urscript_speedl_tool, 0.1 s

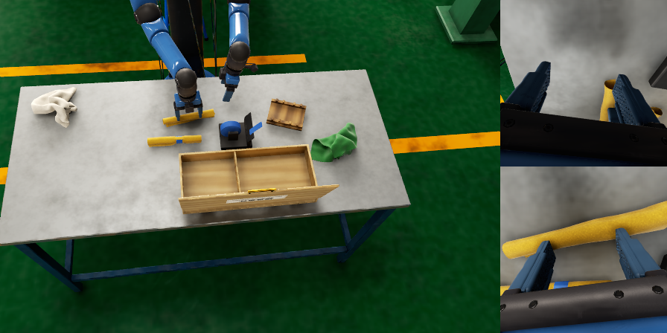R -139 1418 1001, 0 100 0, 97 0 23, 78. L 4 1380 1107, -20 98 -2, 11 0 -99, 80. Base. Camera 2312, 7 88 48, 100 -8 0

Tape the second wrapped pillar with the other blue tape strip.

speedl(in_tool([-0.008, 0.004, 0.000, 0.00, 0.00, 0.00]), a=5) # right
rq_move(44) # right
speedl(in_tool([0.000, 0.000, 0.000, 0.00, 0.00, 0.00]), a=5) # left
rq_move(38) # left
set_base([0.000, 0.000, 0.00])
